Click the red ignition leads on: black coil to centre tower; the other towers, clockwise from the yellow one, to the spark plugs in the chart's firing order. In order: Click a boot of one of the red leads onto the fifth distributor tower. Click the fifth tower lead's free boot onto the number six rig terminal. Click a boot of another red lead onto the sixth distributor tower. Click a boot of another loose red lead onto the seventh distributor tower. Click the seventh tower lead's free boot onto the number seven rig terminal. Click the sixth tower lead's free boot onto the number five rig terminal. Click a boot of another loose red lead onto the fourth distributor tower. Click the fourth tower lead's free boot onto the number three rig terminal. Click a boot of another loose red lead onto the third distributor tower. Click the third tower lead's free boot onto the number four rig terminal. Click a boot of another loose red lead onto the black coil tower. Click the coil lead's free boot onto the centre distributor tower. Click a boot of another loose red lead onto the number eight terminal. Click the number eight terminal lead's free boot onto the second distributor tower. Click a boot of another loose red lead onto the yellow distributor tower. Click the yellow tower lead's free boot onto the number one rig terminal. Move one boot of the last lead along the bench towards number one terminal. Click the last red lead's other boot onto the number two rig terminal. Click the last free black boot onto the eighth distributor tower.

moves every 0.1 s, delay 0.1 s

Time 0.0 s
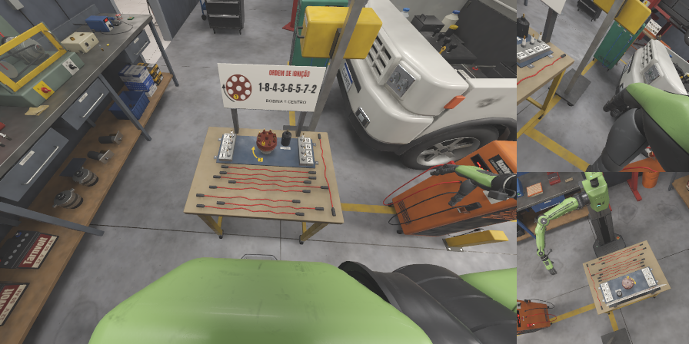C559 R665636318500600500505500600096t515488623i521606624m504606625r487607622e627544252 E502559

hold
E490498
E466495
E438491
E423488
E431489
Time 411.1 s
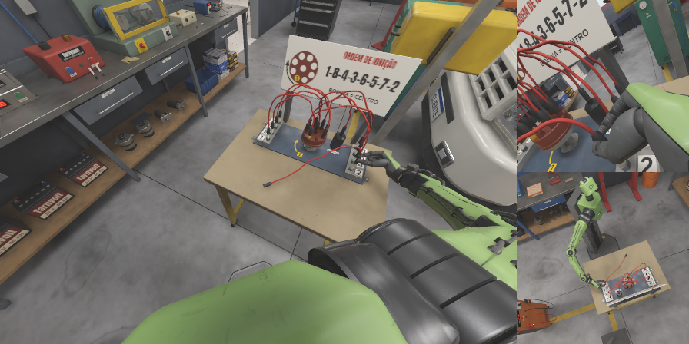C556 R611643367420543543549504587003t515534624i516559626m506545563r490543555e614585268 E482556

R500502500
hold
hold
hold
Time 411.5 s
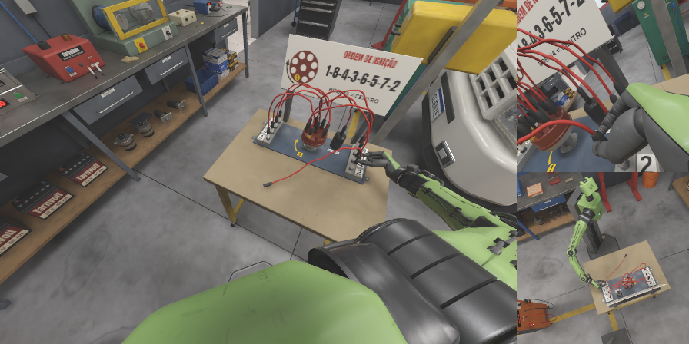C556 R611643367420542543549504587003t514534624i516559625m506545563r490543555e614585268 E482556

hold
hold
R500503499501502502500t503511496i502489496
R501506498502503505500t503513496i502488496
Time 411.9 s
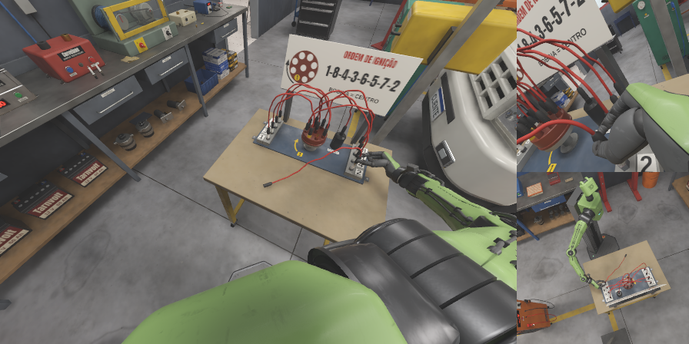C556 R611643367420542543549504587003t514534624i516559625m506545563r490543555e614585268 E482556

R501508498503504506500
R501509497502503504500t502516495i502485495
R500509498501503502500t502519494i503482493
R500508498t501521492i504479491
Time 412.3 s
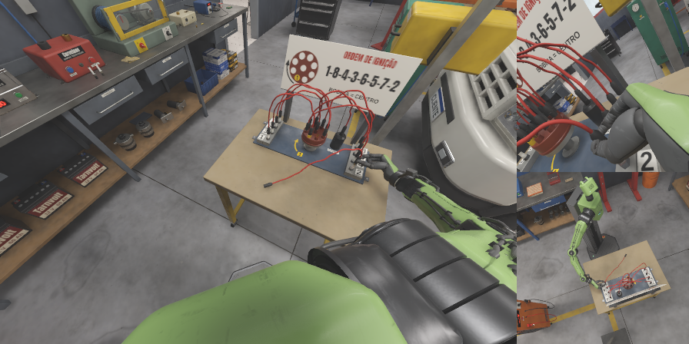C555 R611645367419535548552504585003t517534624i516559626m506545563r490543555e612590268 E482556

Rt500523491i504476489
Rt500526489i501473487
Rt503527488i499472486
Ri503472486
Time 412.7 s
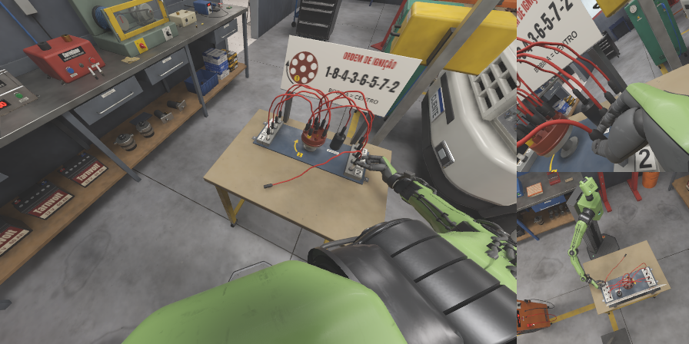C556 R611647366420534549553504585002t516535624i518559625m506545563r490543555e610592268 E482556

hold
R500503499
hold
hold
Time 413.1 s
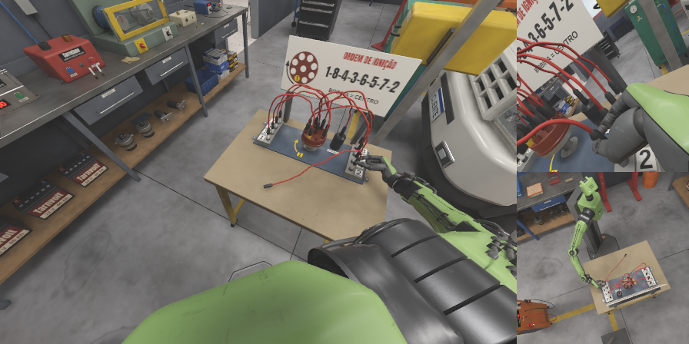C556 R611647367420534549553504585002t515535624i516559625m506545563r490543555e610592268 E482556

R499502500t502514495i502485495
Rt500499500i500499500
R499502500t500499500i500501500
R499500500t500498500i500502500
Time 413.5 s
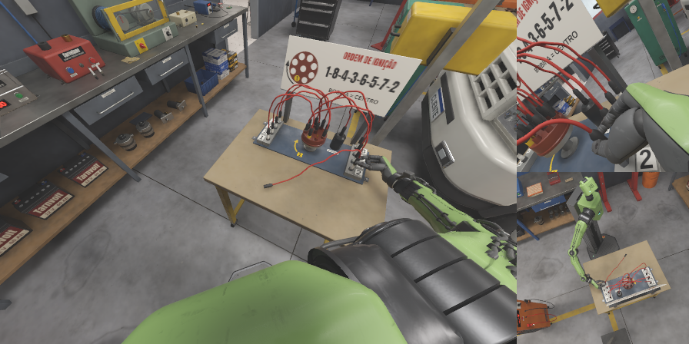C556 R611647367420534549553504584004t516534624i517560626m506545563r490543555e610592268 E482556

R499494501499498500500t500497500i500503500
R500487501500496500500
R500489500
R500496500t500499500i499501499m500500502r500499503
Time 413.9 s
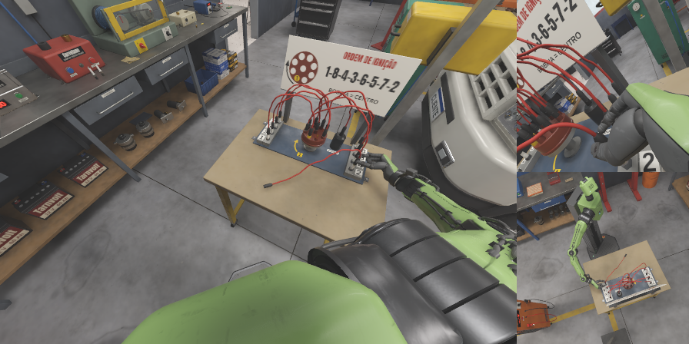C556 R611645367419535547551505586008t516531624i517563626m506545563r490543555e611590268 E482556

Rm500498507r500499505
Rm500499504r500499505
Ri499500500m500499506r500499506
Rm500500505r500499505
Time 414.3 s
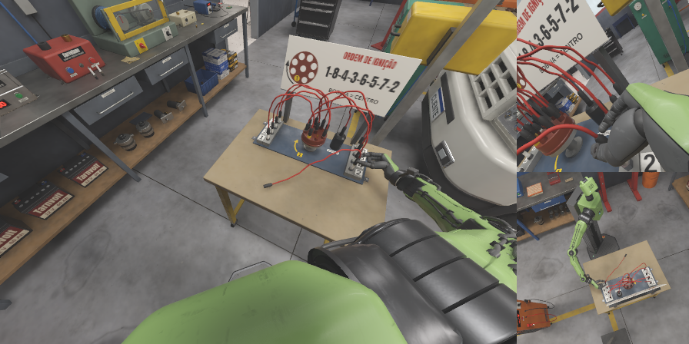C556 R611644367418534546550505586009t516530624i516564625m506544568r490541561e612590268 E482556

R499500500t500503500i500497500m500500506r500499505
R498500501i500496500
R497500501i500496500r500500501
Rt499503500i500496500
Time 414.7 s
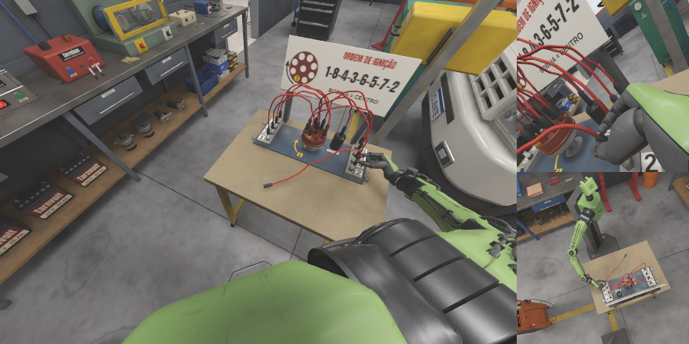C556 R610644367418534546550505586005t516533624i515562625m506544574r490540566e612590268 E482556

Ri500496500
Rt500500501i500501500
Rt501513496i502486495m500500499r500500499
Rt503527488i505472486m500500497r500500497
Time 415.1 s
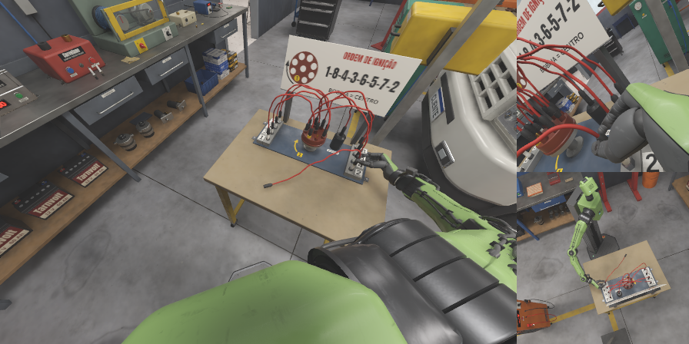C556 R610644367418534546550505586003t515534624i515560626m506544574r490540566e612590268 E482556

Rt505539478i508462476
Ri508463476m500500497r500500497
R501501500t505538478i507462476m500500497r500500497
R501503499t506541475i509459473m500500497
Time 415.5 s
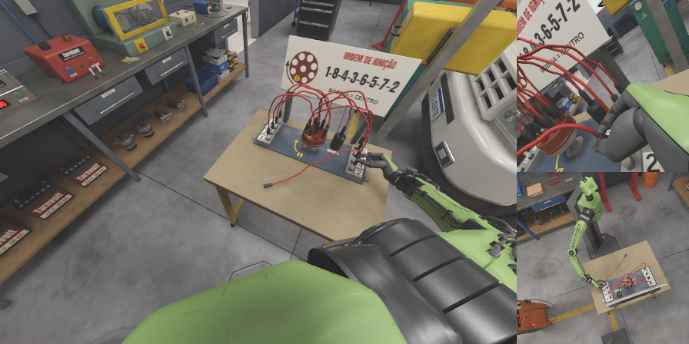C556 R610644367418534546550505586000t516537623i517557624m506544571r490541562e612590268 E482556

R501505498m500500497r500500497
R500507498499501500500i509458472m500500497
R500509497m500500497r500501497
R500511496
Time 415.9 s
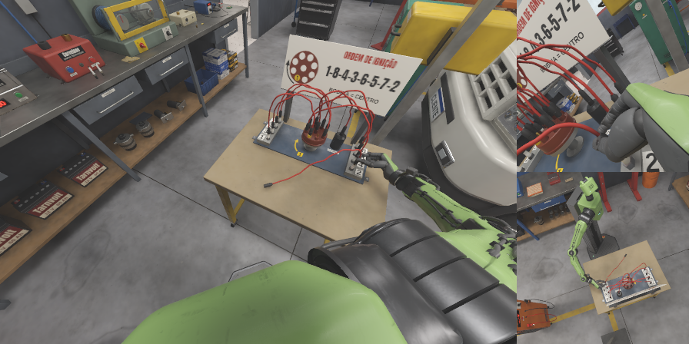C555 R610643367418534546550505586000t516538623i517558625m506544567r490541559e612590269 E482556

R499513495m500500497r500501498
R499514494
R499515494i508455471m500501498r500501499
R499516494
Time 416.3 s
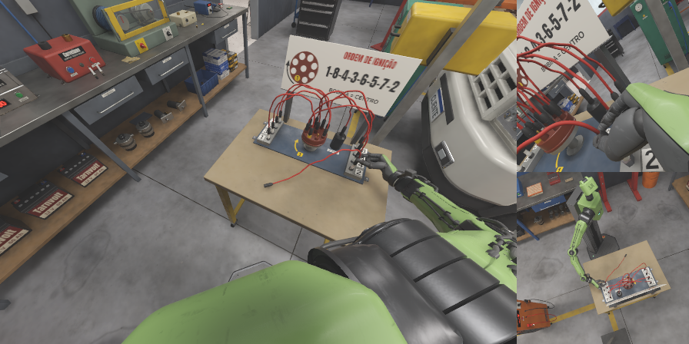C555 R610644367418534546550503586000t518541622i518562626m506544564r490542557e612591269 E482556

R499516494
R500513495
hold
hold
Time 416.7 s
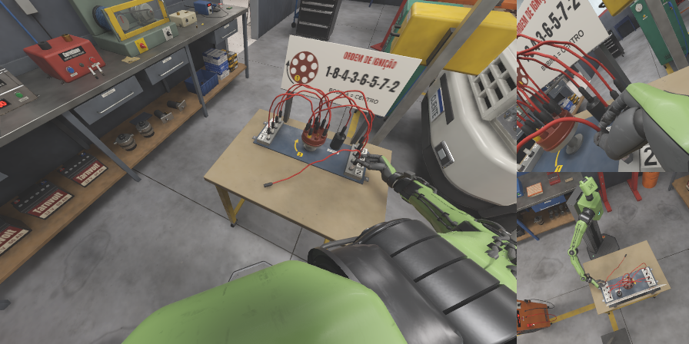C555 R610645366418534547550503586000t518545621i518565626m506545563r490543556e611592269 E482556

hold
hold
Rt503533479i506449469r500501499
R501510497t502528483i505453474m500500501r499500500
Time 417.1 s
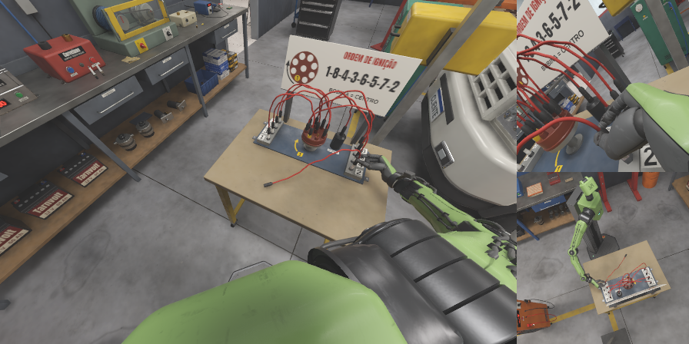C555 R610645366418534547550503586000t518545621i518565626m506545563r490543556e611592269 E482556

R503507498t499509495i501471488m500499505r500498504
R503504499t497488502i498494498m500500506r500497507
R502501500t496483503i495504499m500498508r500499505
R501499499499500500500t495483503i493507500m500499507r500500506
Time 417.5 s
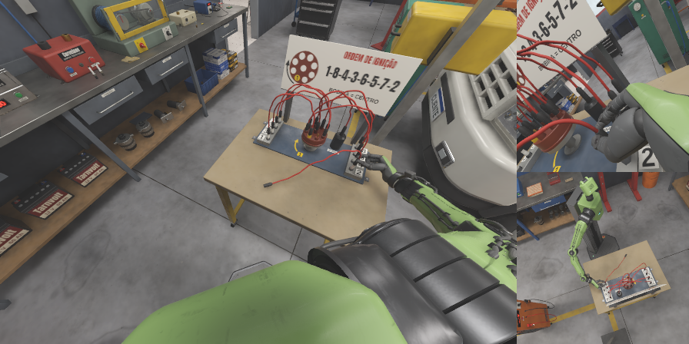C556 R610646366418534547551504586000t519540622i522562626m506544567r490541560e611591268 E482556

R502498498i495506500r500500504
R510495495499499500500t500497500i498503500
R519492490499498500500t500501500i500499500
R529490485499497499500
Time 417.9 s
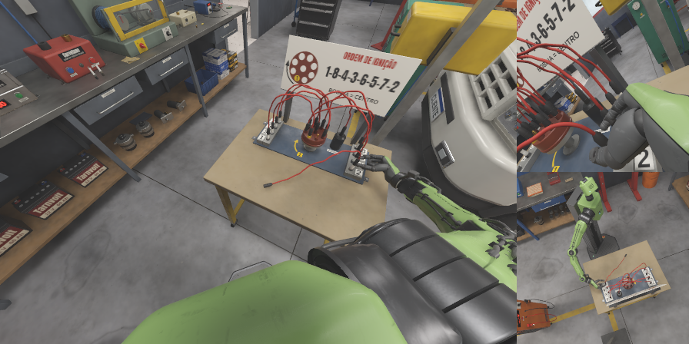C556 R613645364418535546550505586017t515524624i514569625m506543574r490540566e612590268 E482556

R532488479498496500500
R518488467497490502500
R497491456496483505500
R475497451495478508500
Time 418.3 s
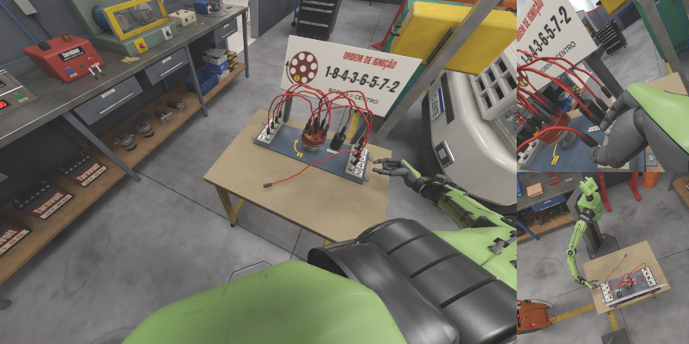C556 R622641353413535536541509591015t515525625i515568626m506543574r490540566e614585268 E482556

R459503452495477509500
R448512463499479504500
R441520475504483496500t500502500i500499500
R436526487509488489500
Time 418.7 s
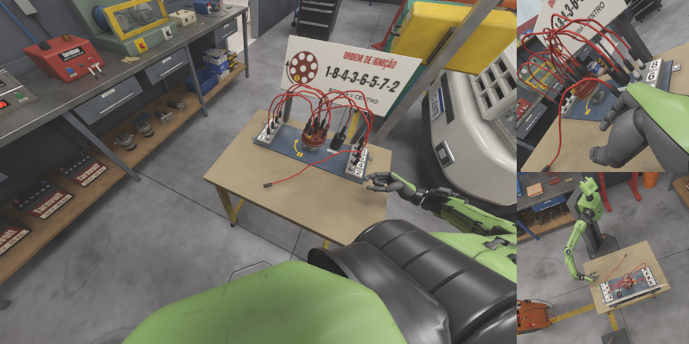C556 R605643335405529507512514598015t515525625i515568626m506543574r490540566e616582263 E482556

R435528495513492483500i500498500
R435526500516494478500t501507498i501492498m500500499r500500499
R437522502517495475500t500501500i500499500m500501500r500500501
R441517502516496473500t501507498i501493498m500500499r500500499
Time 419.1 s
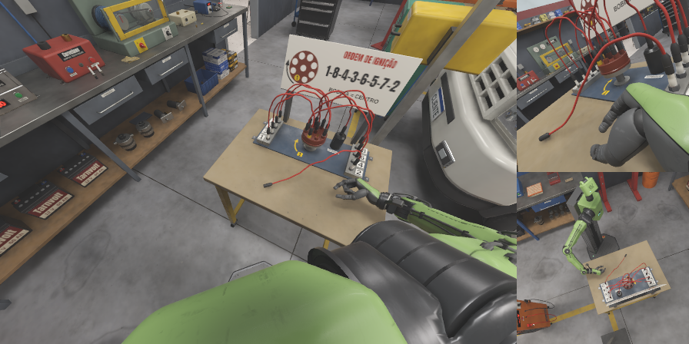C556 R581654333412548503502497600010t515529624i515565625m506543574r490540566e617583257 E482556

R446511501515497472500t499499501i499502501m500500501r500500501
R453504499514497472500t500508498i501491498m500500499r500500499
R459499498513497472500t499497501i499503501m500500501r500500501
R465495498511497471500
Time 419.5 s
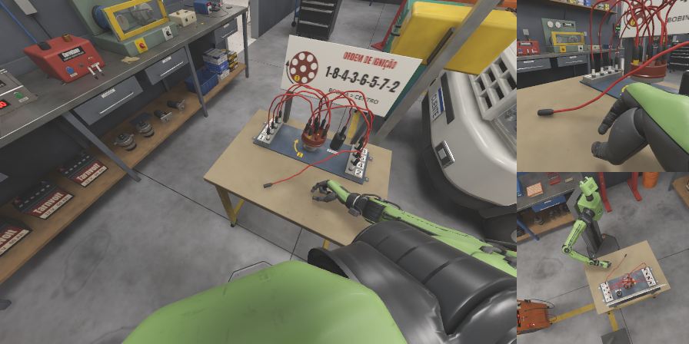C556 R558660334441579514489475596002t515534623i516559624m506544573r490540565e615586252 E482556

R472492500510499471500
R480489501508501472500
R486489504506503472500
R493492509504506474500
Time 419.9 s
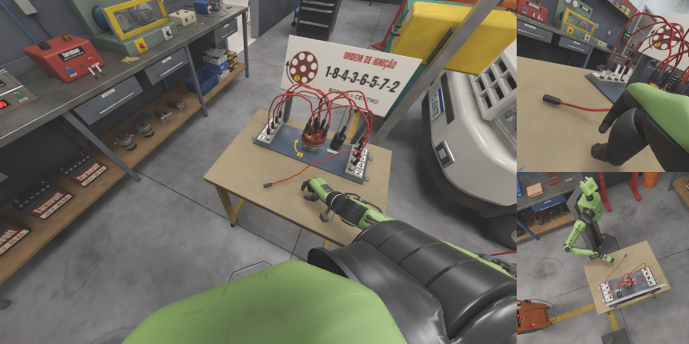C556 R548657334477594525477470593009t515530624i515564625m507544575r490540566e611593247 E482556

R494497516500509477500
R485504522495511484500
R474510526490511491500
R464510525488508497500
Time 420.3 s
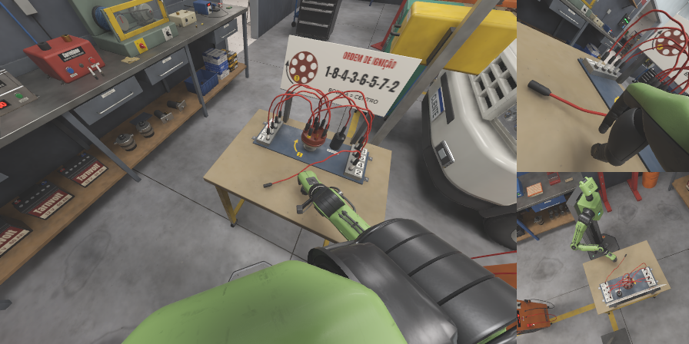C556 R544657342507597523483478596009t515530624i515564625m507544575r490540566e591615245 E482556

R457506520488503501500
R456502514489499503500
R459499510491498503500
R464497507493497503500
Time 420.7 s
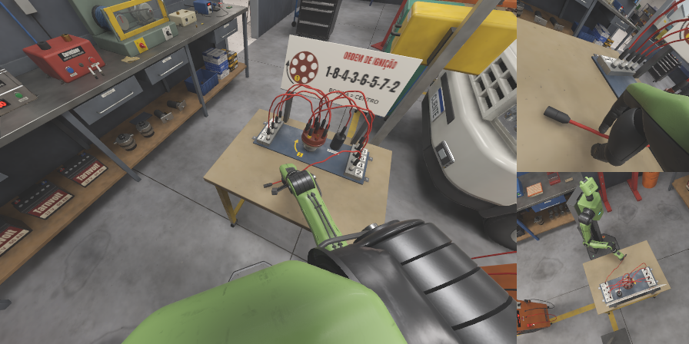C556 R527659349506600507486494599009t515530624i515564625m507544575r490540566e561631256 E482556

R470496505495497503500
R481497503497498502500
R492499501499499501500
hold
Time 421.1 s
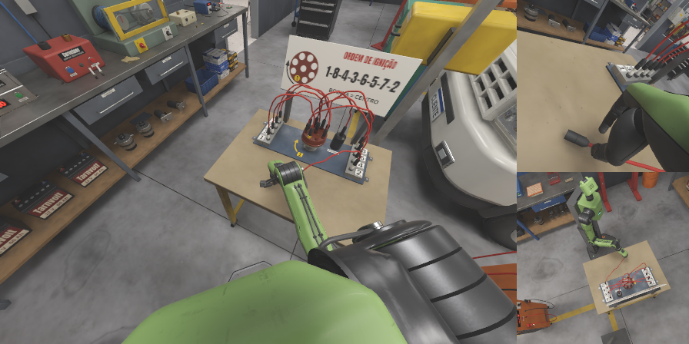C556 R517658351503600500483500598009t515530624i515564625m507544575r490540566e547633262 E482556

hold
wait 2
R499500500
R499501500
hold
